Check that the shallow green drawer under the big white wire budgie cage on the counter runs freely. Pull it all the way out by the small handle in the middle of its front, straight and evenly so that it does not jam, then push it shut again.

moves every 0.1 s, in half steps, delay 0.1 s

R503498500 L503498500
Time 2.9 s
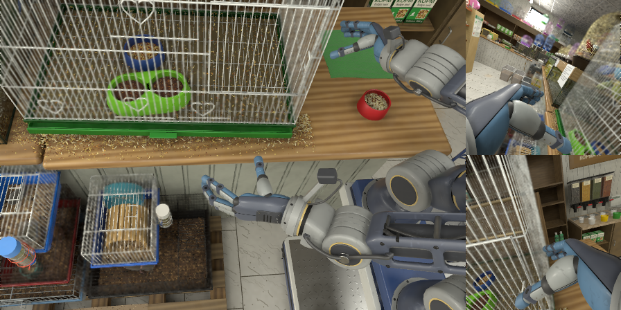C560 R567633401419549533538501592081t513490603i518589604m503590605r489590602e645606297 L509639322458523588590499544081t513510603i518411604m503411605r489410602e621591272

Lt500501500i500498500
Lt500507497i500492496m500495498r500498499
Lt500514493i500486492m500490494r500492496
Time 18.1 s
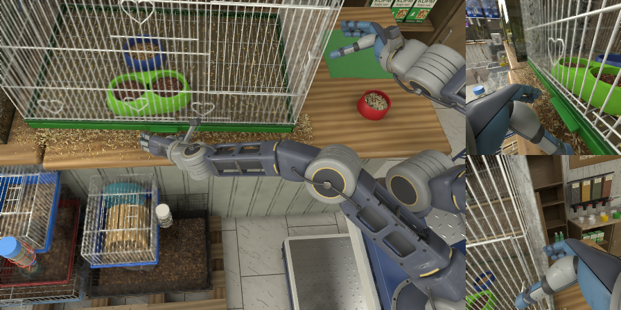C560 R567633401419549533538501592081t513490603i518589604m503590605r489590602e645606297 L465723390498569572600500502081t513516600i517405601m503404602r489405600e562658333

L504454428e507448482
L504456434
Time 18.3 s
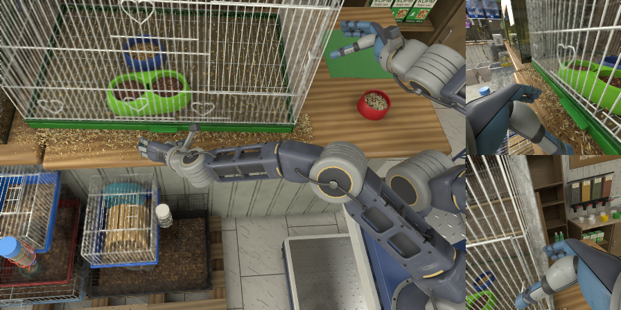C560 R567633401419549533538501592081t513490603i518589604m503590605r489590602e645606297 L466720385499569572600500502081t513516600i517405601m503405602r489405600e563652331

L503464446
L502470459
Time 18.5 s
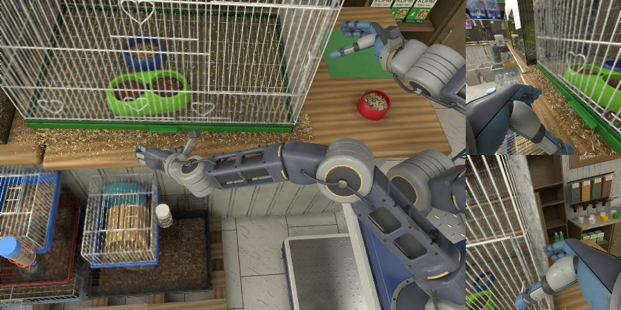C560 R567633401419549533538501592081t513490603i518589604m503590605r489590602e645606297 L466715377498569572600500502081t513516600i517405601m503405602r489405600e564647329

L503478472
L503488486
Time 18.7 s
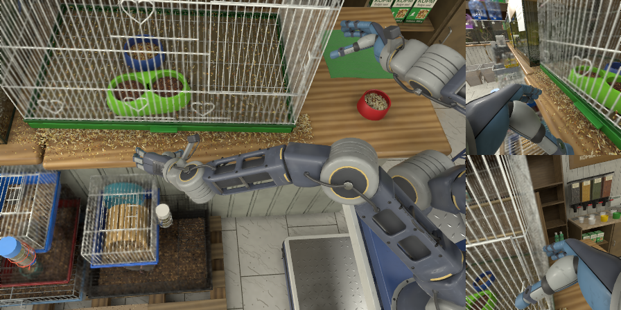C560 R567633401419549533538501592081t513490603i518589604m503590605r489590602e645606297 L466711371498569572600500502081t513516600i517405601m503405602r489405600e564643327

L503496494
hold
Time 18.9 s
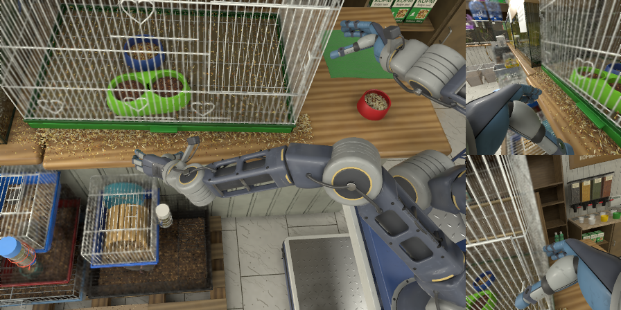C560 R567633401419549533538501592081t513490603i518589604m503590605r489590602e645606297 L466710369499569572600500502081t513516600i517405601m503405602r489405600e564642326

hold
hold
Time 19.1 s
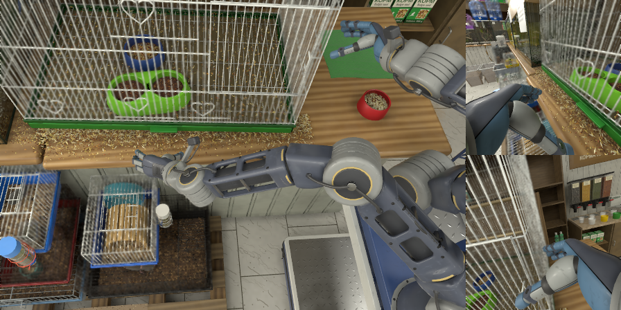C560 R567633401419549533538501592081t513490603i518589604m503590605r489590602e645606297 L466710369499569572600500502081t513516600i517405601m503405602r489405600e564642326

hold
hold
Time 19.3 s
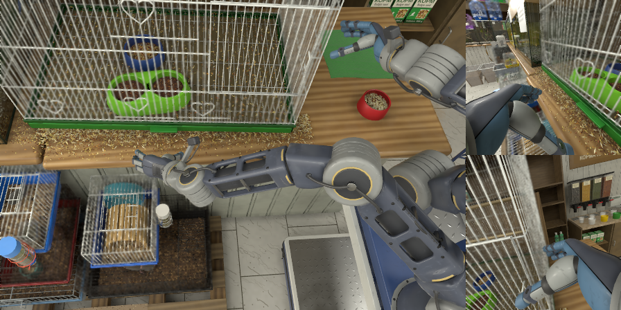C560 R567633401419549533538501592081t513490603i518589604m503590605r489590602e645606297 L466710369499569572600500502081t513516600i517405601m503405602r489405600e564642326

hold
hold
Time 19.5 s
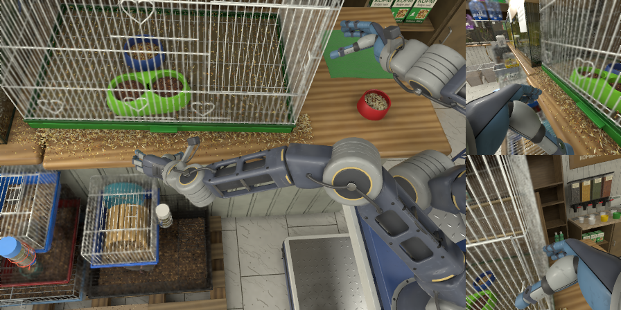C560 R567633401419549533538501592081t513490603i518589604m503590605r489590602e645606297 L466710369499569572600500502081t513516600i517405601m503405602r489405600e564642326

hold
hold
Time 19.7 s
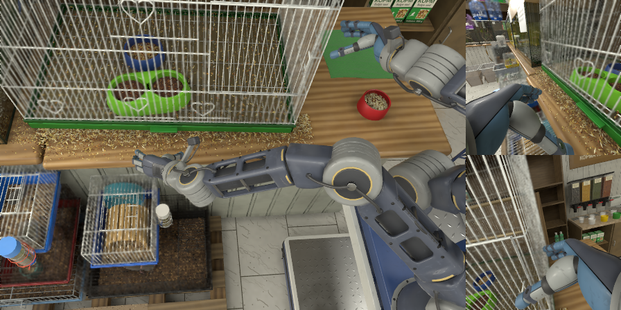C560 R567633401419549533538501592081t513490603i518589604m503590605r489590602e645606297 L466710369499569572600500502081t513516600i517405601m503405602r489405600e564642326

done
